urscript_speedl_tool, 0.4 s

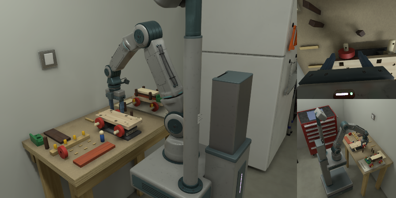R -200 495 1182, 1 100 0, 77 0 -64, 72. Base. Camera 575, -2 35 94, 100 5 0

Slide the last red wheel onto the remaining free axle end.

speedl(in_tool([-0.146, 0.023, -0.067, 0.00, 0.00, 0.00]), a=5)
rq_move(89)
set_base([0.000, 0.000, 0.000])
